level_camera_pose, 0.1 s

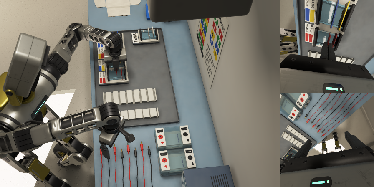R -99 1227 612, 0 100 0, -42 0 -91, 110. L -123 1466 1157, 0 100 0, 99 0 12, 2. Base. Camera 1559, 0 83 56, 100 0 0
R475807403500600500458500409110 L469867539500600500599500512002 B500500500

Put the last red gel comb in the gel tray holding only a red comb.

L469867539500600500599500512000
